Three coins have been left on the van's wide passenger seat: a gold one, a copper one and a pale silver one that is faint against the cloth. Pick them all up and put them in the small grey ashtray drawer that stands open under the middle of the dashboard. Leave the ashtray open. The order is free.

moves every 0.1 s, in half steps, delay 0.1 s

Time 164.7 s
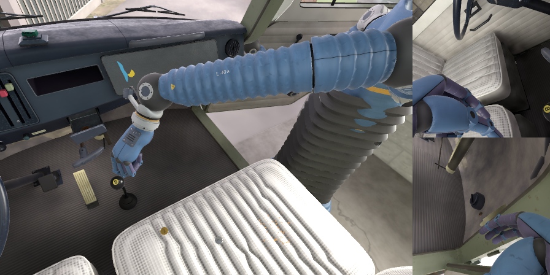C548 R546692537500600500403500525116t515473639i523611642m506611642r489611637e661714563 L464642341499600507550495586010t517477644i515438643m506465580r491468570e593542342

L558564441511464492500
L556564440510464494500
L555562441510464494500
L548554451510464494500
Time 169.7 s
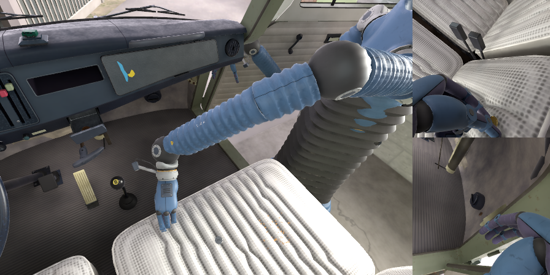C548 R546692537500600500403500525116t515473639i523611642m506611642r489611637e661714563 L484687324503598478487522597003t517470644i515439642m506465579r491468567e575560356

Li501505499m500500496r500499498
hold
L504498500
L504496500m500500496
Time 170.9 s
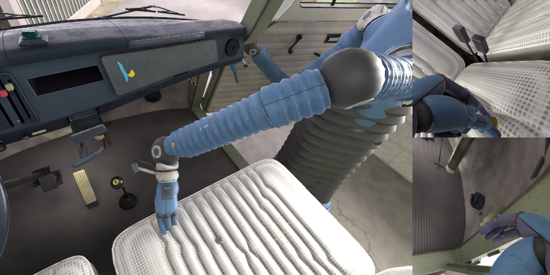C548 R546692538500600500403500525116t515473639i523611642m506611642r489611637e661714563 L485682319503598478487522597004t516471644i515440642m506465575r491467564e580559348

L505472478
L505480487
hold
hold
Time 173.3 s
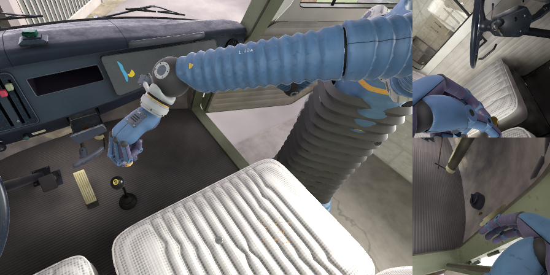C548 R546692538500600500403500525116t515473639i523611642m506611642r489611637e661714563 L461623343488599488572516567003t517471644i515440642m507465575r491467563e600534341

L445472575501538503500
L444474568501536503500
L443478562501532503500
L435484564500528500500
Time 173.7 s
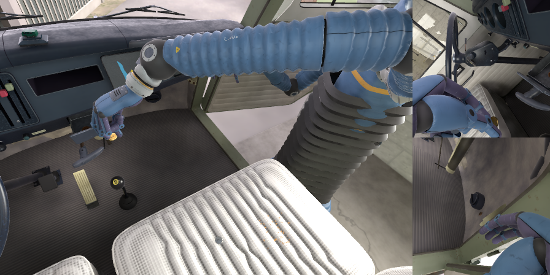C548 R546692538500600500403500525116t515473639i523611642m506611642r489611637e661714563 L450619356485599491586517548003t517471644i515440642m507465575r491467563e595536345

L426486569500526500500
L418490569501526503500
L418494562501526503500
L427506553502524501500
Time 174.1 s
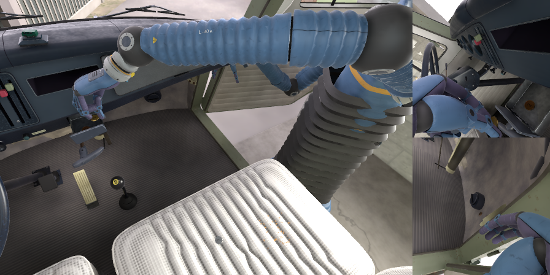C548 R546692538500600500403500525116t515473639i523611642m506611642r489611637e661714563 L434617370484599494594517530003t517471644i515440642m507465575r491467563e584543354

L439522544501520503500
L461544529501512503500
L481560517
L495562509
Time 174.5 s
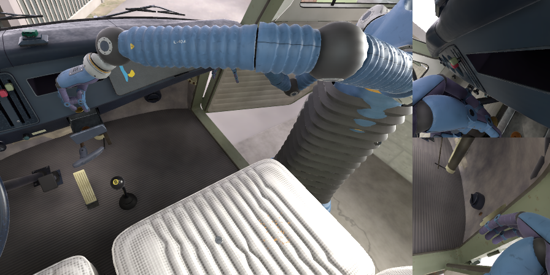C548 R546692538500600500403500525116t515473639i523611642m506611642r489611637e661714563 L420622380483599497597517517003t517471644i515440642m507465575r491467563e573555363

L502556505
L505542503
R502498501 L505526503
L504516502
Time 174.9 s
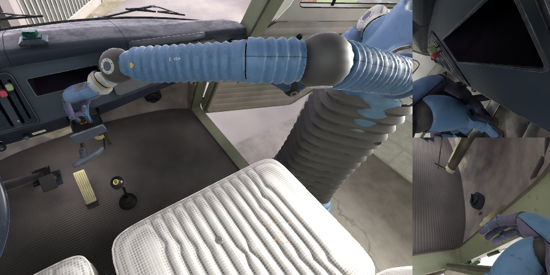C548 R546692538500600500403500525116t515473639i523611642m506611642r489611637e661714563 L419636381483598497597517516003t517471644i515440642m507465575r491467563e571561365

L504512502t499497500i500504499m500500498
Lt500499500i500501500m500500499
Lt500501500i500499500m500500499
Lm500500499
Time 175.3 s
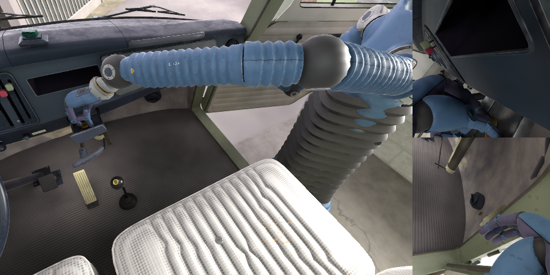C548 R546692537500600500403500525116t515473639i523611642m506611642r489611637e661714563 L419639381483598497597517516003t517471644i515440642m506465575r491467563e570562365

Lt499502500i500499500m500500499
L505496503i500499500
Lt499507500i500496500m500501501r500501502
Lt498507500i500498500m500500502r500501505
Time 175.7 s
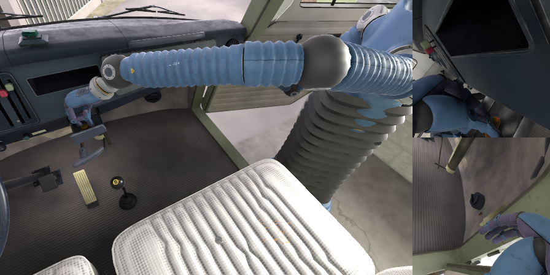C548 R546692537500600500403500525116t515473639i523611642m506611642r489611637e661714563 L419638381483598497597517516005t517472644i515438643m506465576r491467563e570562365

Lm500500503
Lt498505500i500502500
hold
Lt498504500
hold
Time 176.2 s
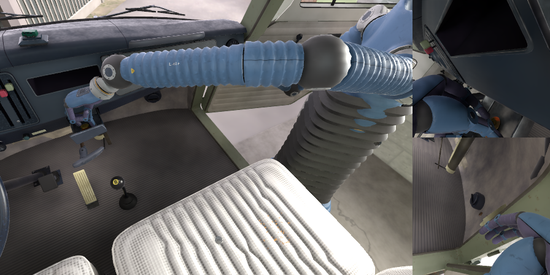C548 R546692537500600500403500525116t515473639i523611642m506611642r489611637e661714563 L419638381483598497597517516012t516479645i515437643m506466579r491468568e570562365

Lt498503500
Lt498503499
hold
L504488500m500499501
L504474500t498503499
L504450500t499502499
L506426501t499501499m500500502r500500501
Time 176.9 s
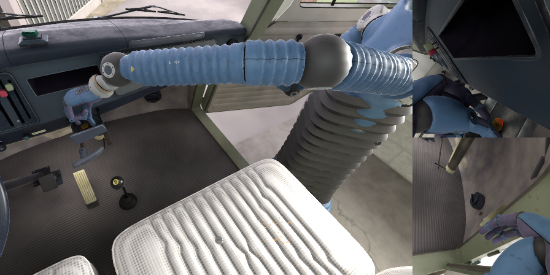C548 R546692537500600500403500525116t515473639i523611642m506611642r489611637e661714563 L419634381483598498597517516012t516478644i515437643m506466579r491468568e571560364

L515414494r500500502e506474501
L527418485500496500500t499502499m500500502
L541438475501486498500
L553462466501472494500
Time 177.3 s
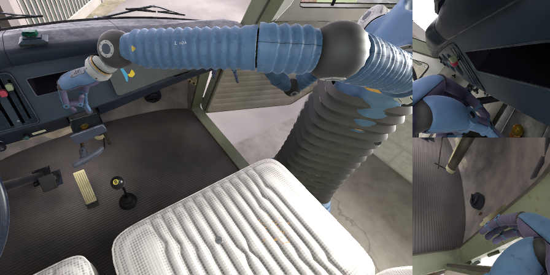C548 R546692538500600500403500525116t515473639i523611642m506611642r489611637e661714563 L423619377483599497596517521009t516476644i515437643m506466580r491468570e576551361

L563482460502464492500t499498499i500504500
L574494454502462492500i500506500
L582502447501464494500t499500499i500503500
L588510444501466494500t499496499i500505498m500499500r500500499
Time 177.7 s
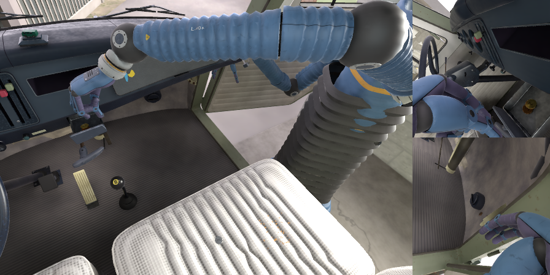C548 R546692537500600500403500525116t515473639i523611642m506611642r489611637e661714563 L438618367489599495588512545004t517472644i515441643m506466580r491468570e585540356

L587518445504466493500t499501499i500502500m500500502r500500501
L584524448507466492500m500500502
L582534451507468492500t499504499
L583542452508470493500
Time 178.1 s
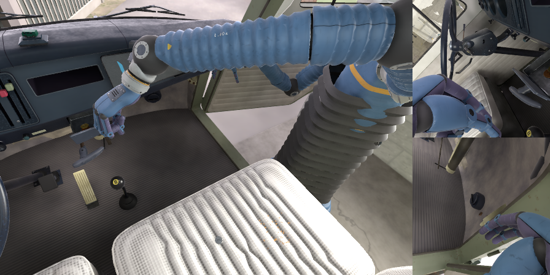C548 R546692537500600500403500525116t515473639i523611642m506611642r489611637e661714563 L455624356494600498575506565001t517470644i515443643m506465581r491468571e594536347

L586546452508470493500e531502460
L587546450508472493500e531504460
L587546450507472495500e532508458
L587548450507472495500e534514455
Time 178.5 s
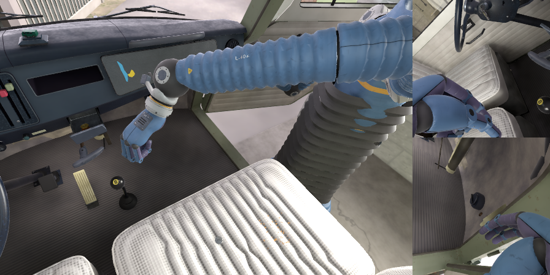C548 R546692537500600500403500525116t515473639i523611642m506611642r489611637e661714563 L471633347497600503562500578001t517470644i516443643m506465581r491468571e600535339

L584548451507474495500e534518455
L584548451508474493500e534520455
L586548452508472493500e537524454
L586546452507472495500e539524455
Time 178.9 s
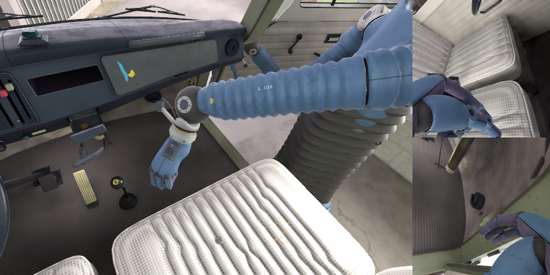C548 R546692537500600500403500525116t515473639i523611642m506611642r489611637e661714563 L491646335499600509543492590001t517470644i516443643m506465581r491468571e612538326

L587546450507474495500e541528454
L585546449507474495500m501500500e541528454
L587546450507472495500e540530456
L586546452507472495500e541530459
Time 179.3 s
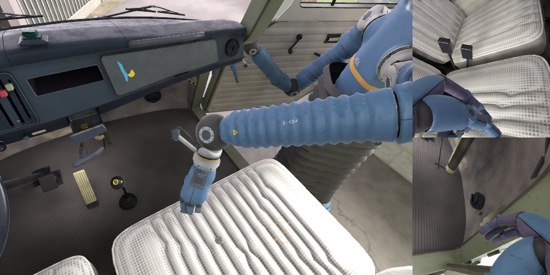C548 R546692537500600500403500525116t515473639i523611642m506611642r489611637e661714563 L506656326500599514527486595001t517470644i516443643m506465581r491468571e620542318

L583548452508472493500m500500501e539532462
L574546457510470494500e534532468
L566548463509472496500e523530474
L559558468506476497500
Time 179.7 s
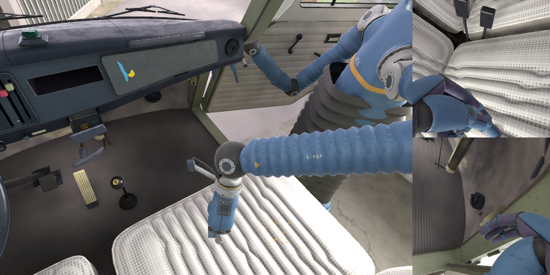C548 R546692537500600500403500525116t515473639i523611642m506611642r489611637e661714563 L522666316499598521506479598001t517470644i515443643m506465581r491468571e630547310

L546562475504480497500t498505499i499499499
L529564484501482498500t498509499i499496499
L516554493501486498500i499495500
L508536498500490500500i500496500
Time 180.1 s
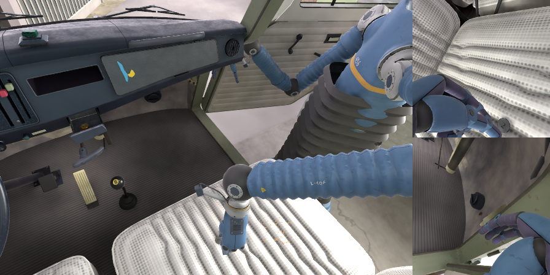C548 R546692537500600500403500525116t515473639i523611642m506611642r489611637e661714563 L530681312498597524490476597005t517473644i515440642m506465581r491468571e632556305

L504516500500494500500m499500500
L505504503t499506499
hold
Lm500500501
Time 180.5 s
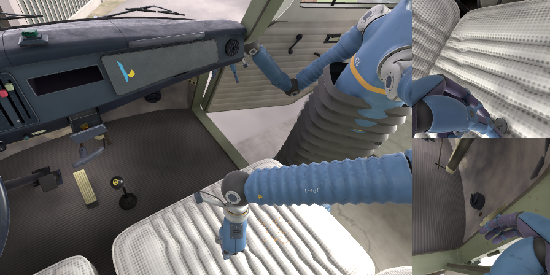C548 R546692537500600500403500525116t515473639i523611642m506611642r489611637e661714563 L531684311497597524487476596008t516475644i515438642m506466581r491468571e632558305

L502494501
Le495504502
hold
L499496502m500499500
L490500501
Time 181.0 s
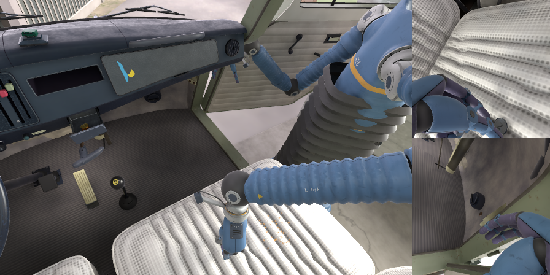C548 R546692537500600500403500525116t515473639i523611642m506611642r489611637e661714563 L531684311497597524488476596008t517475644i515438642m506466582r491468571e631557305

L488502500
L496502500
L500498504
L500496512
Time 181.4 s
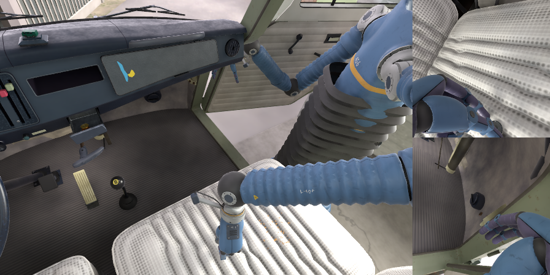C548 R546692537500600500403500525116t515473639i523611642m506611642r489611637e661714563 L529685311497597524487476596008t516475644i515439642m506466582r491468571e630559305

L501496523
L499498534i500500501
L498498545
L495498554e474500513
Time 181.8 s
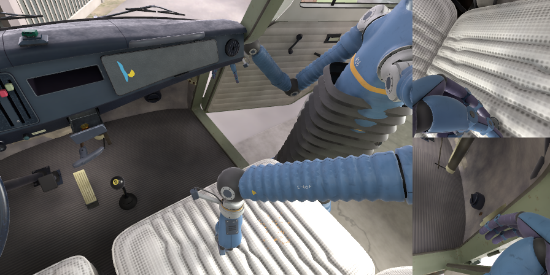C548 R546692537500600500403500525116t515473639i523611642m506611642r489611637e661714563 L528685316497597523488476596008t517475644i515438642m506466582r491468571e628559306

L496498557e471498516
L496498553e473498515
L497498542502500501500i499499500
L501498528
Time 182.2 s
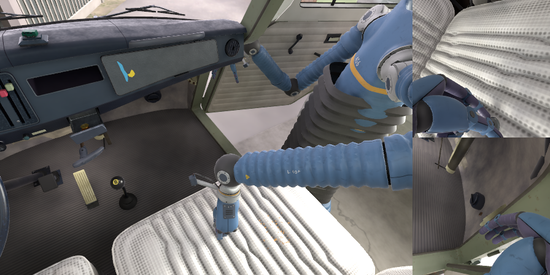C548 R546692537500600500403500525116t515473639i523611642m506611642r489611637e661714563 L527685326497597523488477596008t517475644i515438642m506466582r491468571e624557309

L503498515
L502498508
hold
hold
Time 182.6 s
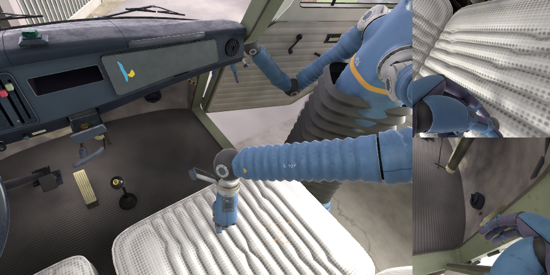C548 R546692537500600500403500525116t515473639i523611642m506611642r489611637e661714563 L526685329497597524488476596009t517475644i515438642m506466582r491468571e622557310

hold
L504498497
L506498494i500500501
L504496500
L503496511
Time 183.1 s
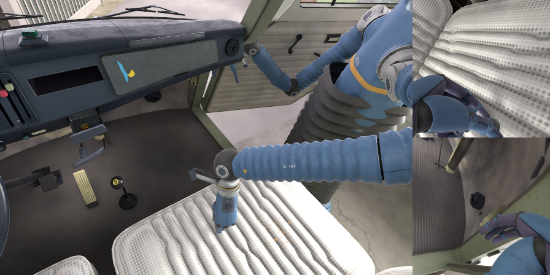C548 R546692538500600500403500525116t515473639i523611642m506611642r489611637e661714563 L526685329497597524488476596008t517475644i515440642m506466581r491468571e623557310

L501498523
L500498534
L498498545
L497498551
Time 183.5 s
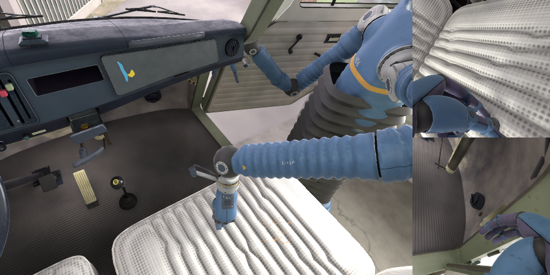C548 R546692537500600500403500525116t515473639i523611642m506611642r489611637e661714563 L526685333497597524487476596008t517475644i515438643m506466581r491468571e621557311

L496498548i500499500
L498498540
L500498530
L501498519
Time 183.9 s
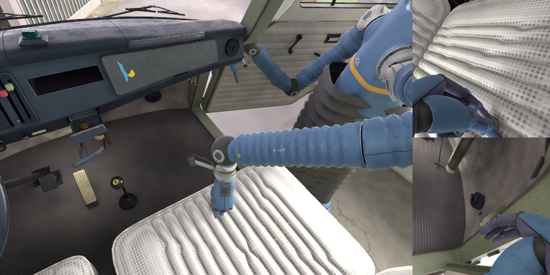C548 R546692538500600500403500525116t515473639i523611642m506611642r489611637e661714563 L525685342497597523487476596008t517475644i515438642m506466582r491468571e617555314

L501498510
hold
Lm500500499
hold
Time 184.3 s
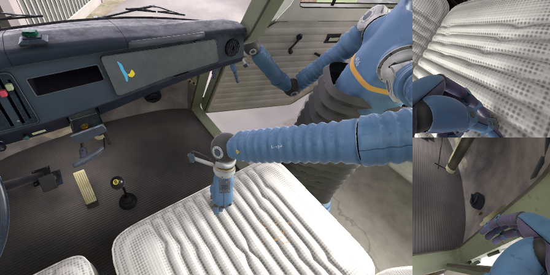C548 R546692537500600500403500525116t515473639i523611642m506611642r489611637e661714563 L524685344497597524488476596009t516475644i515438642m506466581r491468571e615555315

Li499500500
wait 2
L508498502496500500500
L511498506488500498500
L507498516477500496500
L501500528468500496500i500499501
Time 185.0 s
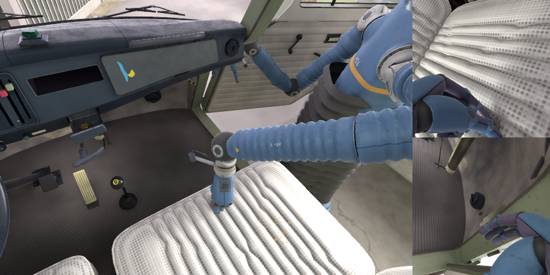C548 R546692537500600500403500525116t515473639i523611642m506611642r489611637e661714563 L525686344498598518487482598008t517475644i515439642m506466581r491468571e611551320

L498502533462500495500e407466597
L499504531462500495500e407476602
L501506523462500495500i500501500
L500506516465500497500e432510574
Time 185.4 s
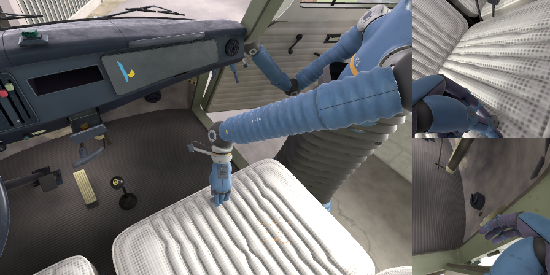C548 R546692538500600500403500525116t515473639i523611642m506611642r489611637e661714563 L525686348501600495487505599009t517475644i515437643m506466581r491468571e597546335

L501502510479500497500e457520540
R503496499 Lt498505499e483516511
Lt498506499i500502499
L504498497500500500500t498499499i500503499
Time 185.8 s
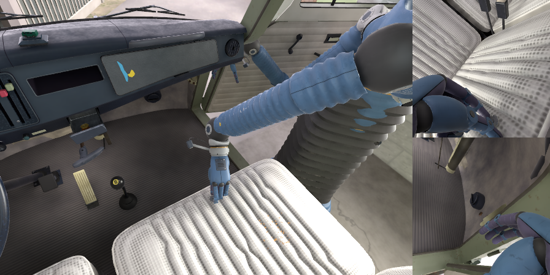C548 R546692537500600500403500525116t515473639i523611642m506611642r489611637e661714563 L525687350503598478487522597008t516475644i515438643m506466581r491468571e589546344

Lt499495499i500506500
L502498501i500505500
Lt499495499i500505500
R502496501 Lt499499499i500500499
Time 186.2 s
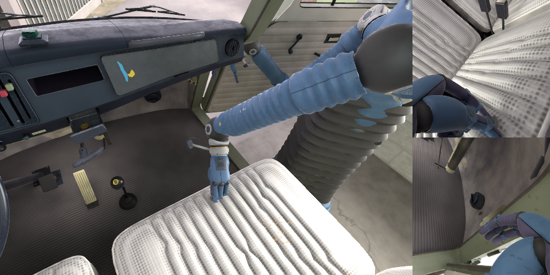C548 R546692538500600500403500525116t515473639i523611642m506611642r489611637e661714563 L525687350503597478488522597003t516471644i515440643m506466580r491468571e588546345

Lt499496500i501506498m501500499r500500498
Lm501500496r500500496
hold
Li500505499m500500496r500500496
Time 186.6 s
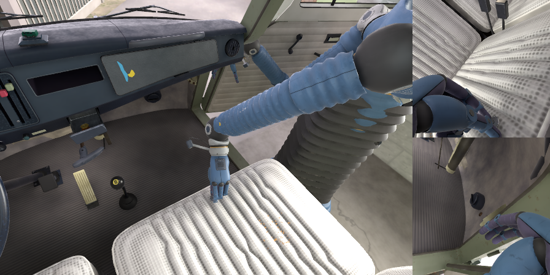C548 R546692537500600500403500525116t515473639i523611642m506611642r489611637e661714563 L525687350503597478487522597003t516472644i515441642m506465579r491468568e589546345

Lm500500496r500499497
hold
hold
L504496497m500500496r500500499
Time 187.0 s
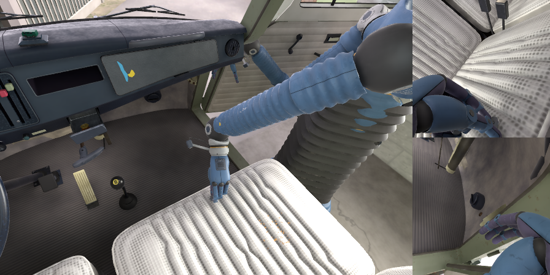C548 R546692537500600500403500525116t515473639i523611642m506611642r489611637e661714563 L525687350503597478487522597003t516472644i515441642m506465577r491467565e589546345

L504494497
L505490496
L504484493
L505480487
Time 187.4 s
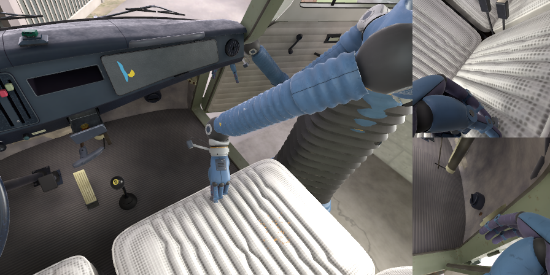C548 R546692537500600500403500525116t515473639i523611642m506611642r489611637e661714563 L525686349503598478488522597003t516472644i515441643m506465576r491467564e589546344

L505476482
L506472476
L506470473
L506470473
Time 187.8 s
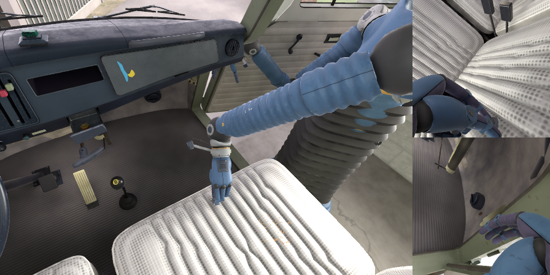C548 R546692538500600500403500525116t515473639i523611642m506611642r489611637e661714563 L526682345503598478488522597003t516472644i515441643m506465576r491467564e593544341

L505472478
L504480489
L502490496
L502494501
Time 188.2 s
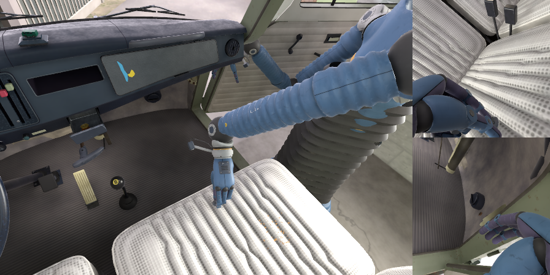C548 R546692538500600500403500525116t515473639i523611642m506611642r489611637e661714563 L526678341503598478488522597003t516472644i515441643m506465576r491467564e597542338

hold
hold
L499482497500504500500
L496464491500510500500
L489438483502518501500
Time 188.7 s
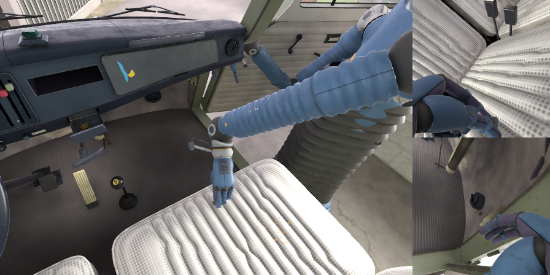C548 R546692537500600500403500525116t515473639i523611642m506611642r489611637e661714563 L525676340503598478489522597003t516472644i515441643m506465576r491467564e599540337

L486416476504526500500e555462475
L482400470504530500500e566456472
L479394468504532500500e568460472
L472394473504532500500
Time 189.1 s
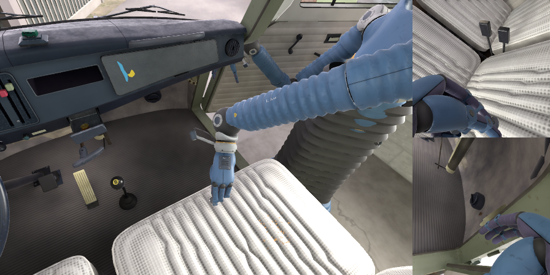C548 R546692538500600500403500525116t515473639i523611642m506611642r489611637e661714563 L522659335499598481508519598003t516472644i515441643m506465576r491467564e614530331

L464396478503532499500
L452404487503534499500
L440414501502534501500e520488497
L430432519502536501500e498494508
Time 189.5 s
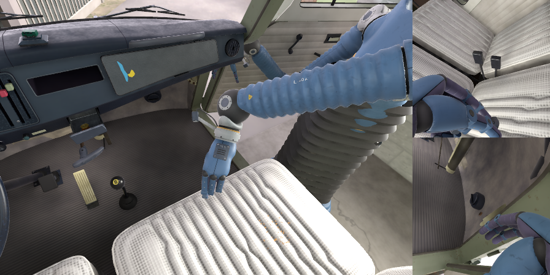C548 R546692538500600500403500525116t515473639i523611642m506611642r489611637e661714563 L512639331495599485532516594003t516472644i515441643m506465576r491467564e624525327

L422446530499536502500e482502513
L415458538499534502500e465508517
L411466545499532502500e452512524
L408470550501532503500e447514530
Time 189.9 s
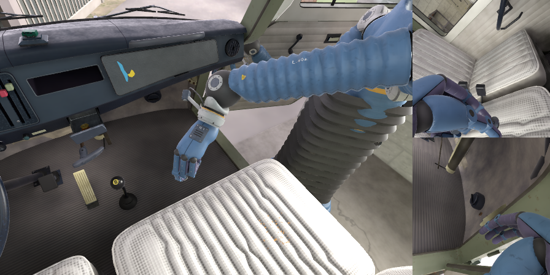C548 R546692538500600500403500525116t515473639i523611642m506611642r489611637e661714563 L497630336492599486552516584003t516472644i515441643m506465576r491467564e620525330

L407474552501532503500e443516533
L407474552501532503500e442518534
L407472552501532503500
L408474550501532503500
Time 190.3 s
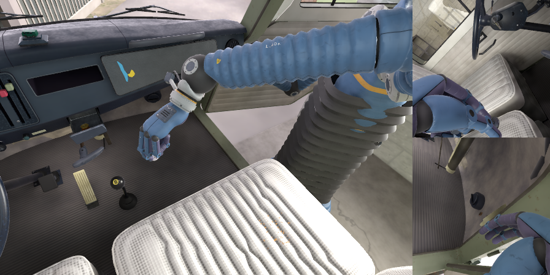C548 R546692538500600500403500525116t515473639i523611642m506611642r489611637e661714563 L477624346489599488570516570003t516472644i515441643m506465576r491467564e610527337

L407474549501530503500
L409476548501532503500
L413478550501534503500
L413480550501532503500
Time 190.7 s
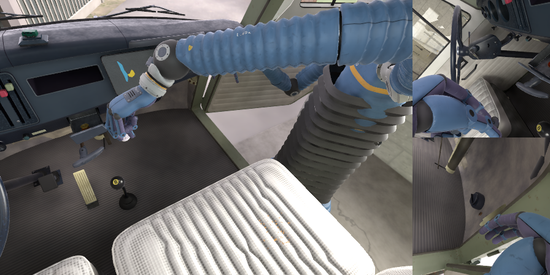C548 R546692538500600500403500525116t515473639i523611642m506611642r489611637e661714563 L454619357486599491585516549003t516472644i515441643m506465576r491467564e596533345

L412484552501528503500
L410490555501528503500
L409496557501528503500
L418506553501528503500
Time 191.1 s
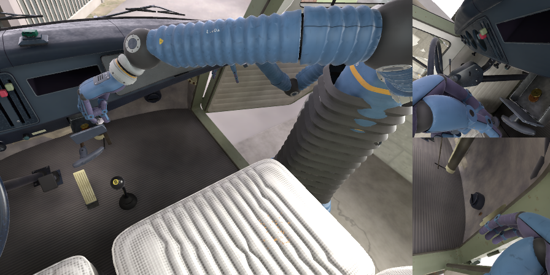C548 R546692538500600500403500525116t515473639i523611642m506611642r489611637e661714563 L435617368484599494594517530003t516472644i515441643m506465575r491467564e583543355

L432520545502526501500
L456544530502516501500
L479562518
L495566509
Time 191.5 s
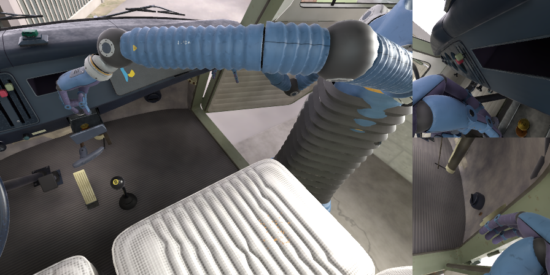C548 R546692538500600500403500525116t515473639i523611642m506611642r489611637e661714563 L422623376484599497597516516003t516472644i515441643m506465575r491467564e574555361

L502558505
L504544505
L503528504
L504518502
